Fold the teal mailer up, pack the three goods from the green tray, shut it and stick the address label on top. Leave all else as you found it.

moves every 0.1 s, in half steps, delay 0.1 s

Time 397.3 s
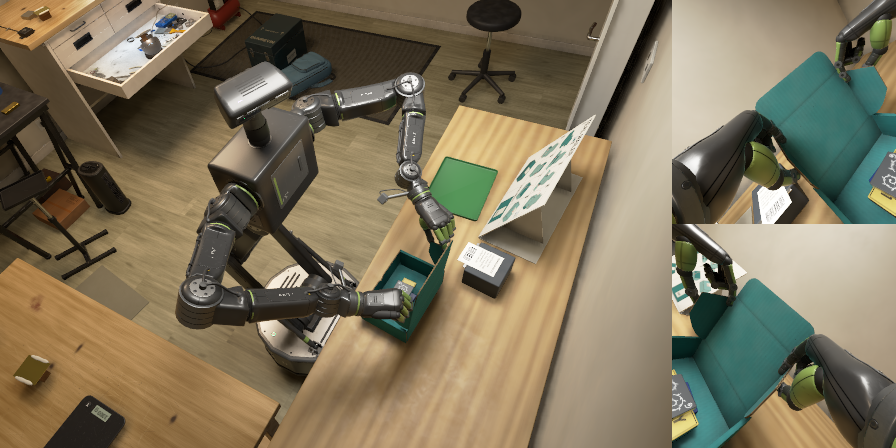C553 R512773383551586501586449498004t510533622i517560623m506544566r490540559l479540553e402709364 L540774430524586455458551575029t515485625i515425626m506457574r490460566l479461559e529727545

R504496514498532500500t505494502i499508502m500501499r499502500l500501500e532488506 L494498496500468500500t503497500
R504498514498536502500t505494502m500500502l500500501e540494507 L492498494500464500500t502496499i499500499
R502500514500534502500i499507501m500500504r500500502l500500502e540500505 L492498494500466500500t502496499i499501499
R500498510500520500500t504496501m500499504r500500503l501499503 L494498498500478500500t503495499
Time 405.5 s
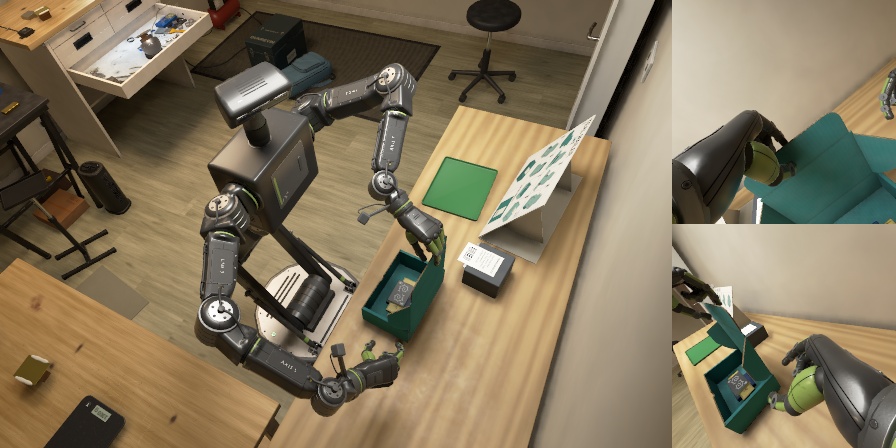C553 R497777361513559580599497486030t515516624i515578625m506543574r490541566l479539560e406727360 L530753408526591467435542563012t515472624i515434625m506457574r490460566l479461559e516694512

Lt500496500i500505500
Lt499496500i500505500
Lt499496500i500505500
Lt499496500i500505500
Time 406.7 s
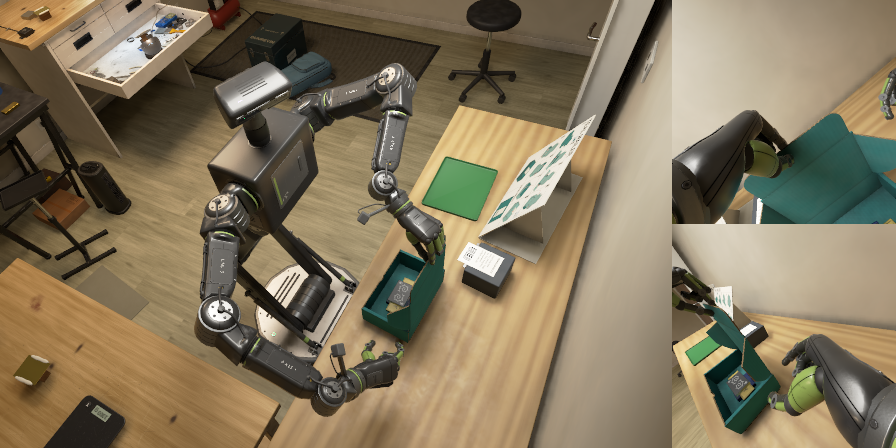C553 R497777361513559580599497486030t515516624i515578625m506543574r490541566l479539560e406727360 L530753408526591467435542563000t515462625i516446626m506457573r490460565l479461559e516694512

Lt501490497i502509497m500500497r500500497
Li501509497m500500497r500500497l501499498
Li501510497m500500497l501500498
Lm500500497r500500497l500500498
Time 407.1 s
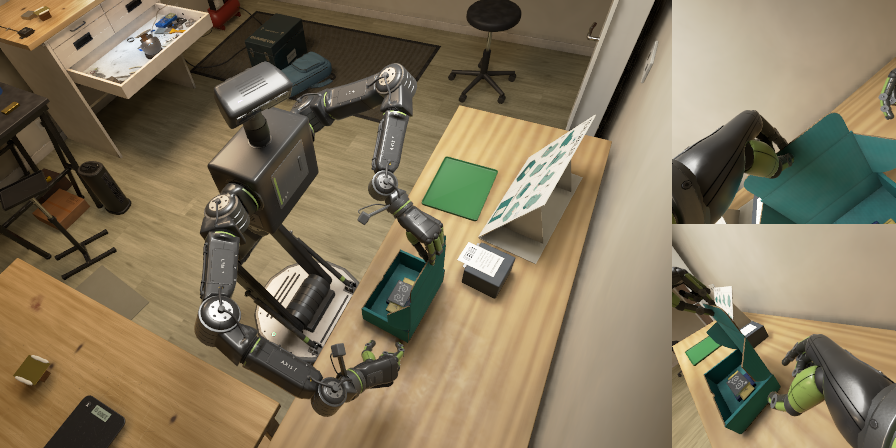C553 R497777361513559580599497486030t515516624i515578625m506543574r490541566l479539560e406727360 L530753408526591467435541563000t516461624i517447626m506457569r490460561l479460556e516694512

Lm500500497r500500497l500500498
hold
L496498504m500500497r500499498l500499498
hold
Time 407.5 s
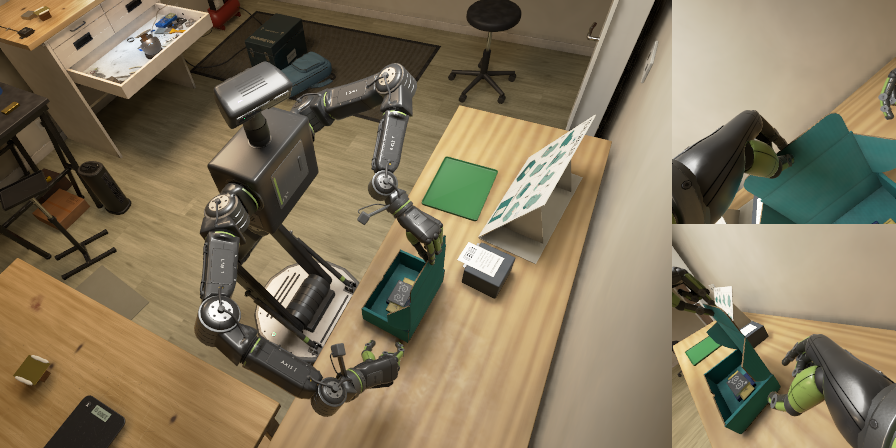C553 R497777361513559580599497486030t515516624i515578625m506543574r490541566l479539560e406727360 L530753408526591467435541563000t515462624i517447626m506457565r491460558l479460553e516694512

hold
L500498502m500499499r499499499l500499499
hold
L498500504494500494500
L494502508486500482500m500499499r500499499
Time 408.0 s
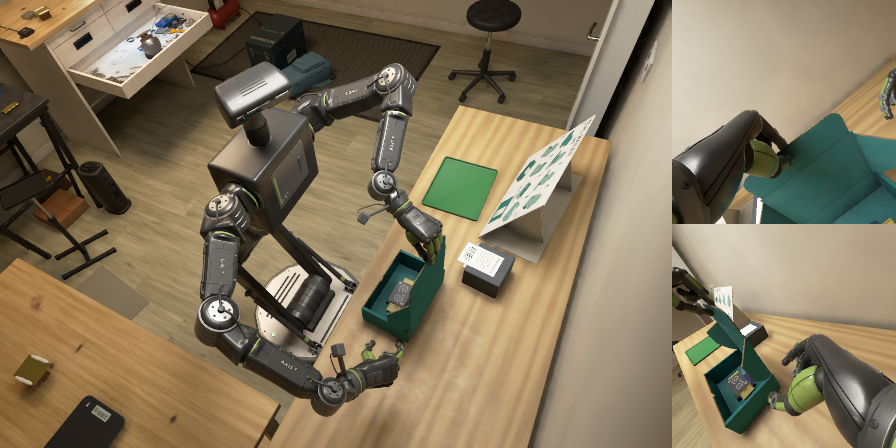C553 R497777361513559580599497486030t515516624i515578625m506543574r490541566l479539560e406727360 L530753408526591467435542563000t515462624i517447626m506456563r490459557l478459551e516695512

L492504510482500472500
L492506508480500470500e520544492
L492510508480498470500e522554488
L494514508480498470500e518556484
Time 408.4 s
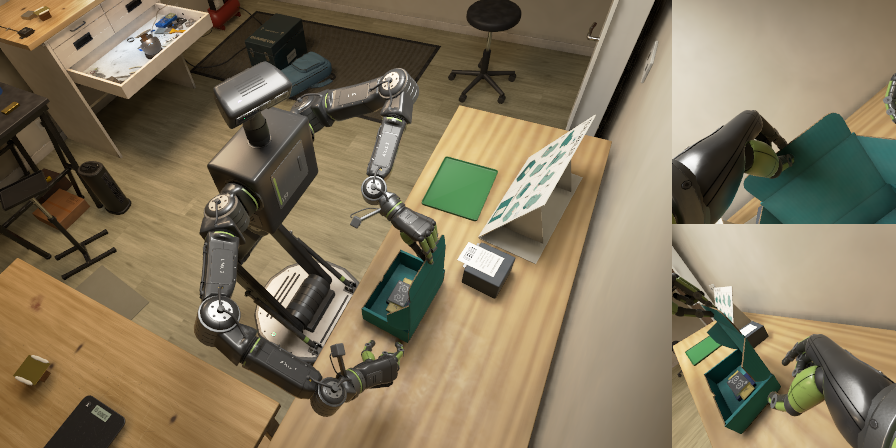C553 R497777361513559580599497486030t515516624i515578625m506543574r490541566l479539560e406727360 L528753409543579456445562556000t516462624i516446626m506455563r490458556l478459551e519702511

L496520508480500468500e518562486
L496526508480500468500e518574484
L498532506480500470500t499493498r500499499e516582484
L500540504480500472500e512588484
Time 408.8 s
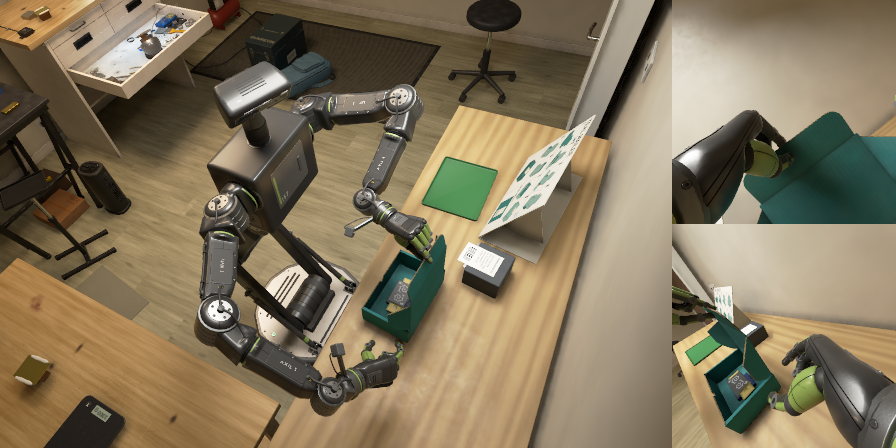C553 R497777361513559580599497486030t515516624i515578625m506543574r490541566l479539560e406727360 L527754409558561446460579547000t516460624i516441627m506455563r490458556l478459551e522712509

L502546504482498472500e506590482
L504548502482498470500t500495498e504590486
L506544502480498468500t501494498i502512496e498586488
L506544504480500470500e494584492
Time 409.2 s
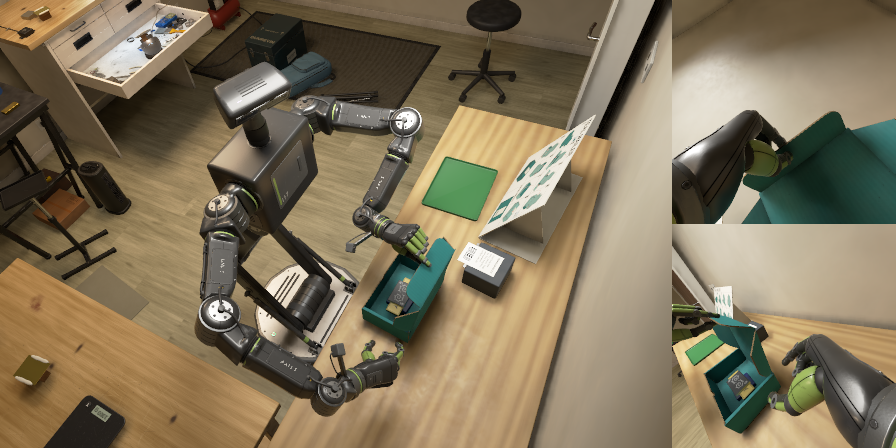C553 R497777361513559580599497486030t515516624i515578625m506543574r490541566l479539560e406727361 L527761409569539439479592534000t515457623i516444627m506455563r490457556l478459551e524730506

L506546502482500470500e488586490
L508540500482498470500e482582488
L512546500482498470500e478582490
L516544498480498470500e472578486
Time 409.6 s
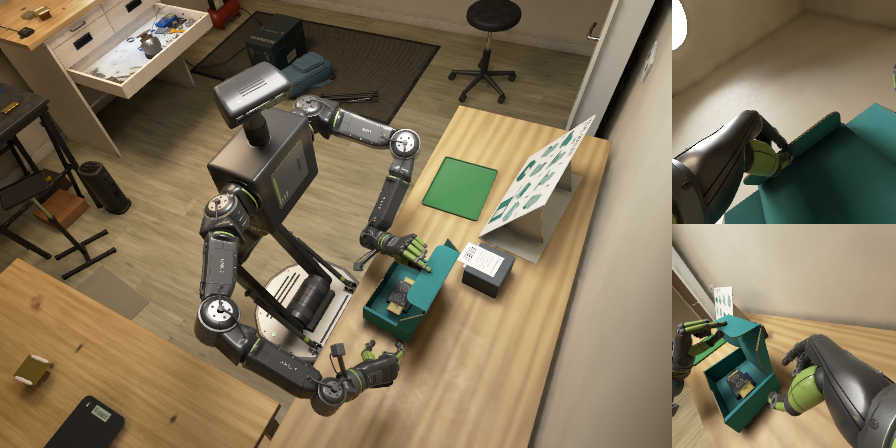C553 R497777361513559580599497486030t515516624i515578625m506543574r490541566l479539560e406727361 L529769408575509435504598518000t516458623i516444627m506455563r490457556l478459551e521751504

L514536498486498478500e474560486
L508518502494500490500
hold
hold
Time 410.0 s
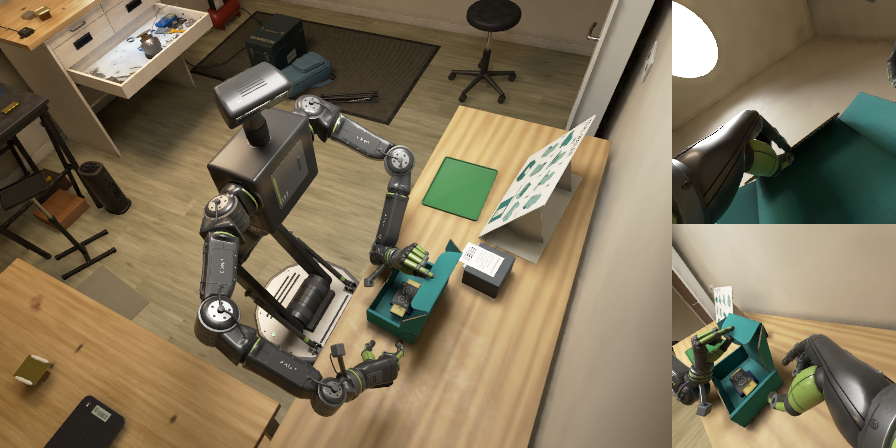C553 R497777361513559580599497486030t515516624i515578625m506543574r490541566l479539560e406727360 L530773407575493434517598509000t516459624i516443627m506455563r490457556l478459551e518759502

L502504502502498500500
hold
hold
L502502504502500504500t500496499i501506499
L500498504504500506500t500501500i500501500e504504514
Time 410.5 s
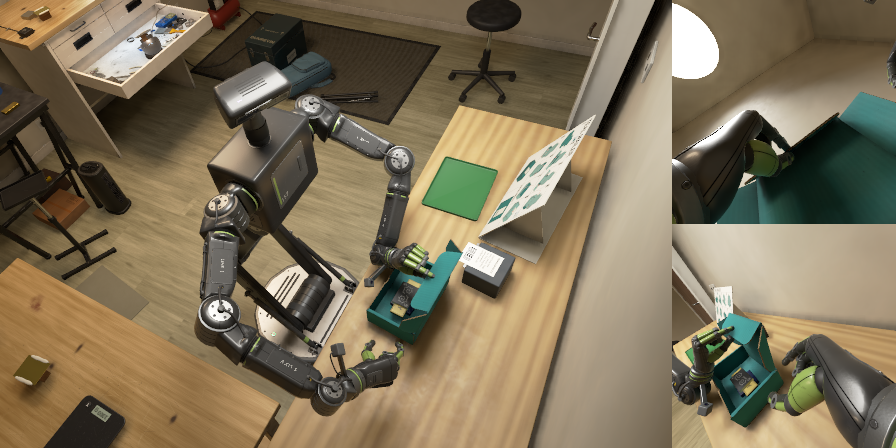C553 R497777361513559580599497486030t515516624i515578625m506543574r490541566l479539560e406727361 L530773407575493434517598509000t516459624i516443627m506455563r490457556l478459551e518759502

L498496506506500506500t500502500i500498500e506508518
L498494506504502506500t500505500i500497499
L498492506504502506500t500511500i499488499m500501503r500501502l500501502
L492490508504500506500t500522500i499476497m500501506r500503503l500501504
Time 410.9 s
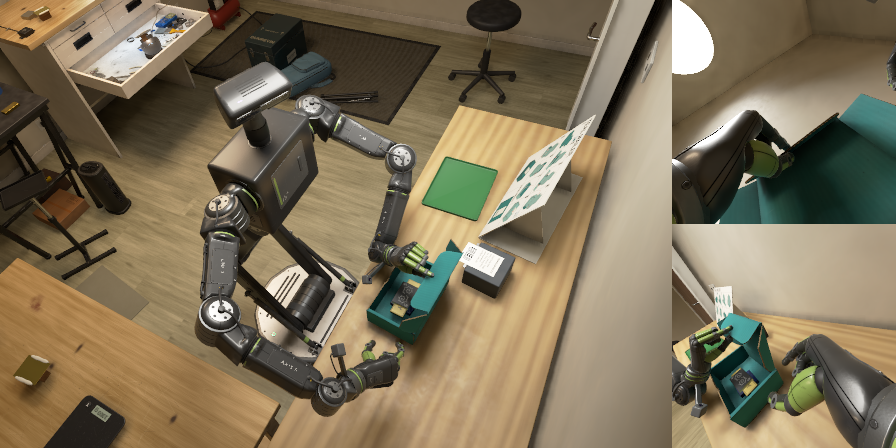C553 R497777361513559580599497486030t515516624i515578625m506543574r490541566l479539560e406727360 L530772408575498433513598512000t516462624i516441627m506455563r490457556l478459551e519759506

L462492527506500508500t499520500i499473494m500502507r500502506l500501503e510488516
L431490549508500512500i499480493m500502505r500501504l501501505e512488522
R500496504 L425488561510504518500m500500505e516490534
R500496504 L439488561512508522500i500504501m500499504r500500502l501501504e517488540
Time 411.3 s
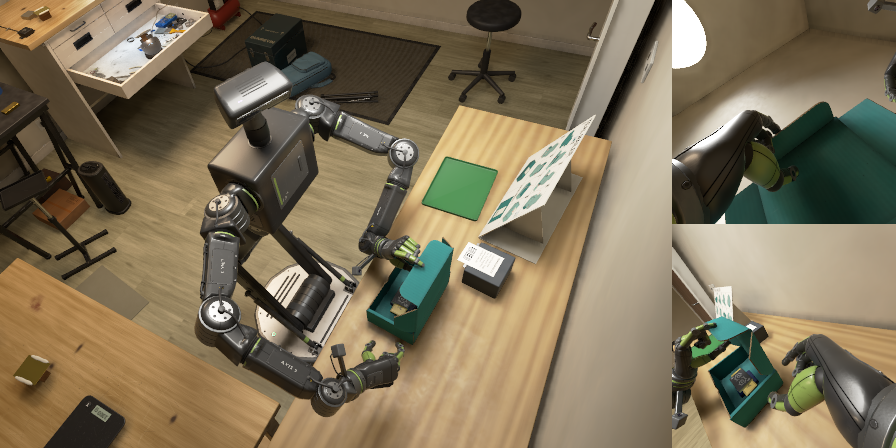C553 R497777361513559580599497486030t515516624i515578625m506543574r490541566l479539560e406727360 L520771415574508433505598518034t515483624i515411621m506457570r490460561l479460556e522756511

R502496502 L469486552510512526500i500510504m500499503r500500502l500500502e519482546
L497488540510514530500i501511504r500500502e521474556
L514490534510516532500m500500501r500500502l500500501e521464562
R502498502500502500500 L520492532510516532500r500500502
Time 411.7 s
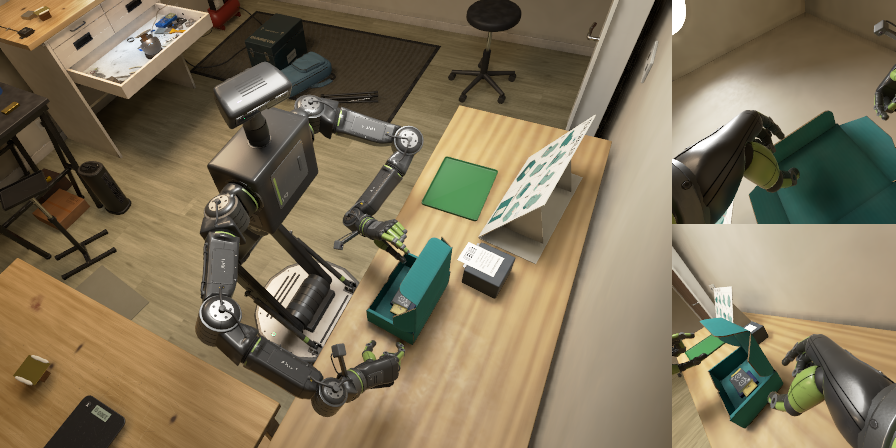C553 R497777361513559580599497486030t515516624i515578625m506543574r490541566l479539560e406727361 L515770425563530429486595527031t515484624i515420625m506456574r490460564l478461559e527751523

L522492530510518532500r500500502
L520492528510518532500
R500496502 L520492528510516532500
L522492528510516530500e501454566
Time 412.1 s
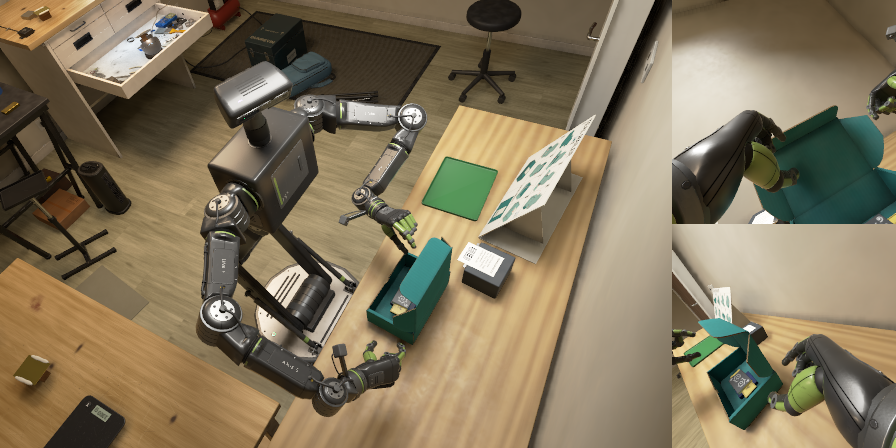C553 R498777361514559580599497485030t515516624i515578625m506543574r490541566l479539560e407727361 L519770431544549425467587537030t515484624i515422625m506456574r490460566l479461560e529742539

R500498500 L522494528510518530500e497454568
R500498500 L522498528510518532500e493456568
L522498528510518532500
R502496504 L522496526510518532500
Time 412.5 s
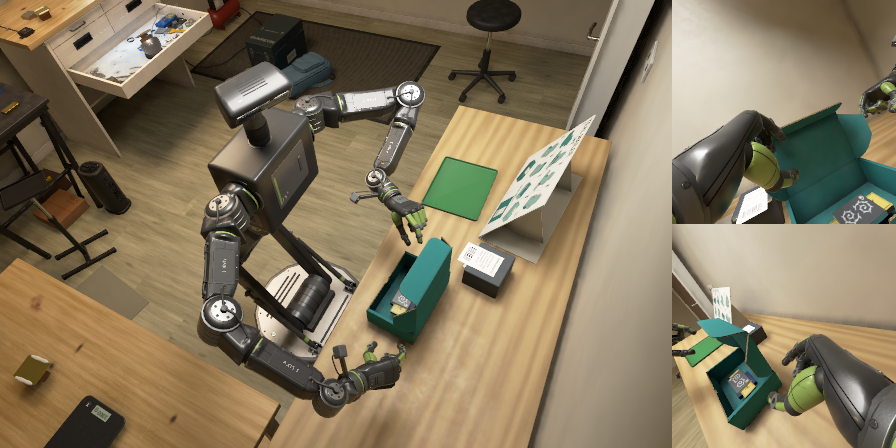C553 R498777360514559580599497485030t515516624i515578625m506543574r490541566l479539560e407727361 L523770436521563425452573549030t515484624i515422625m506456574r490460566l479461560e528733554

R502498502 L520500526512516532500
L520500526512516532500
R500498502 L520500526510518532500
R500498502 L518500526510518532500
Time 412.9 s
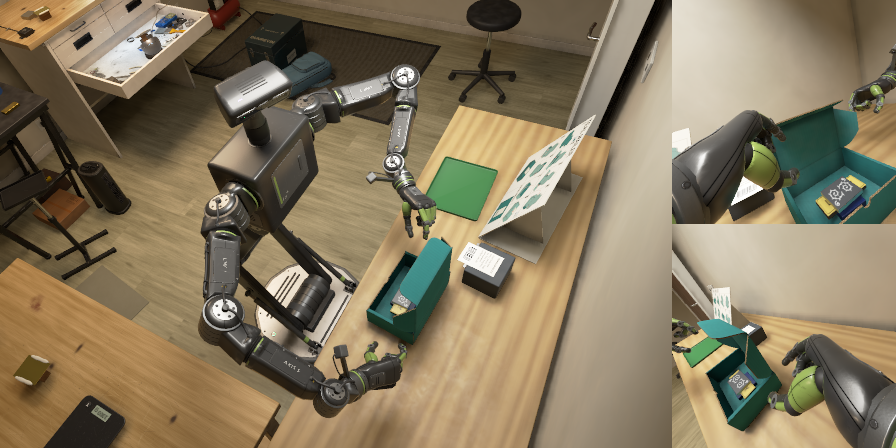C553 R499777360514559580599497485030t515516624i515578625m506543574r490541566l479539560e408727361 L527771442495571430443555561030t515484624i515422625m506456574r490460566l479461560e525727564

R502496502 L518500526510518532500
L518502526510518530500
R500498502 L516502526512516530500
L516502524512516532500
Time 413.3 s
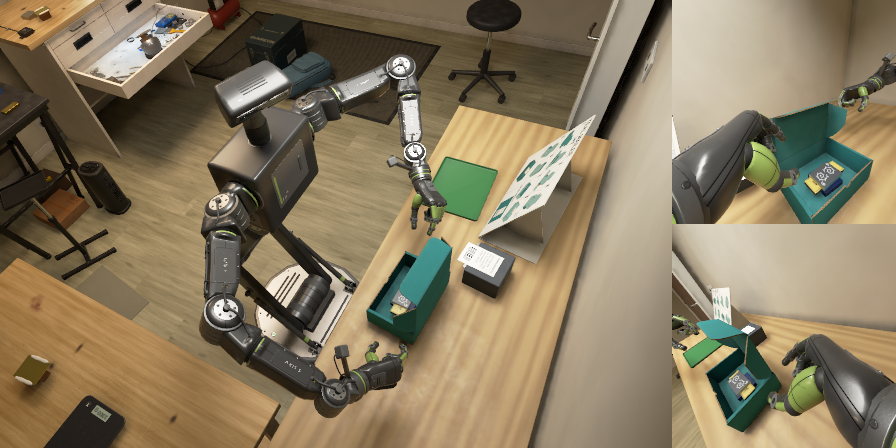C553 R499777360514559580599497485030t515516624i515578625m506543574r490541566l479539560e408727361 L530772448468572438440536572030t515484624i515422625m506456574r490460566l479461560e523721566

R500498500 L516504524510518532500
L518506524510518532500e504490482
L526508522512518532500e510498470
R500496502 L538510517510516530500
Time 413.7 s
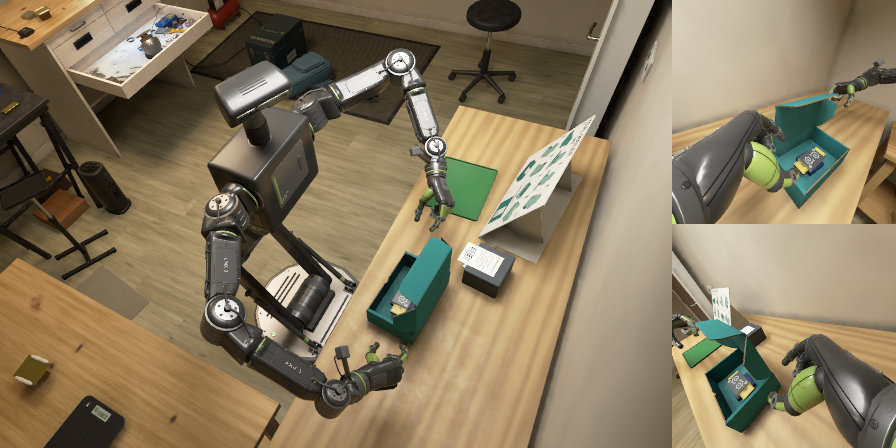C553 R499777359514559580599497485030t515516624i515578625m506543574r490541566l479539560e409728361 L533772452447566447443518580030t515484624i515422625m506456574r490460566l479461560e523717564

R500496502498502500500 L562514501506510520500
R500498502 L586518485504506512500
R500498500 L596518475
L592516473
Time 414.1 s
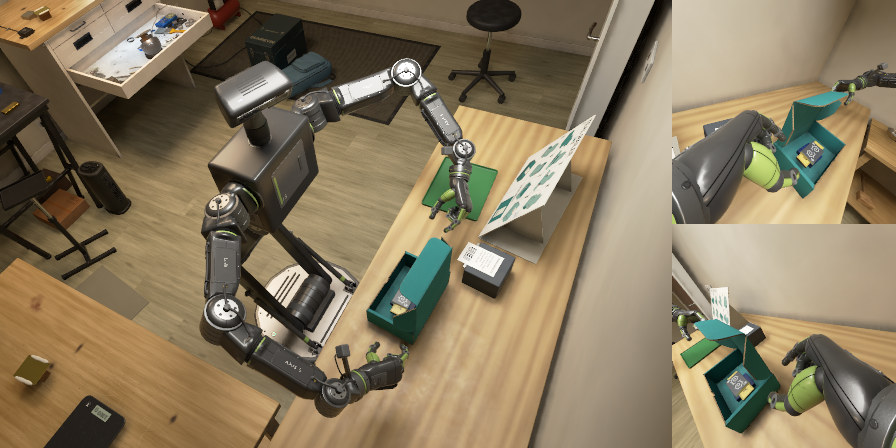C553 R500777359514559579599497484030t515516624i515578625m506543574r490541566l479539560e408727361 L549776452432559457448503586030t515484624i515422625m506456574r490460566l479461560e528723547

L556510485
hold
R498494504
hold
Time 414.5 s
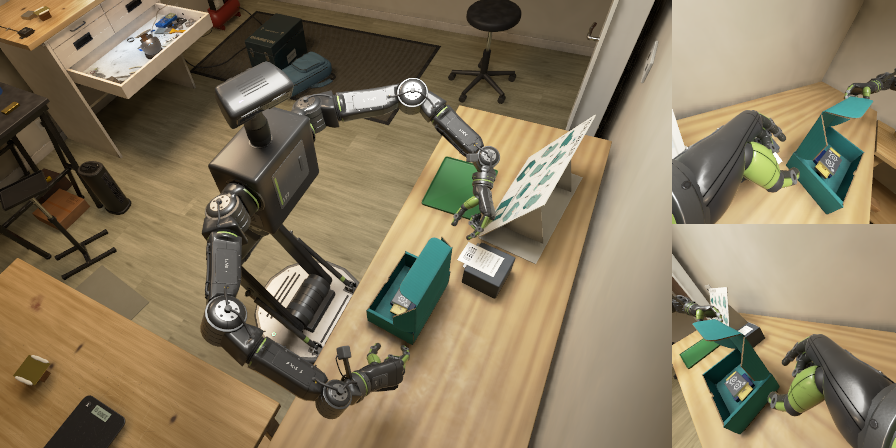C553 R500777359514559579599497485030t515516624i515578625m506543574r490541566l479539560e408727361 L559778448431559457449503586030t515484624i515422625m506456574r490460566l479461560e529727540

hold
L502500502
R508498504504500504500 L502500494504498504500
R520496508508502514500 L502498484508494512500
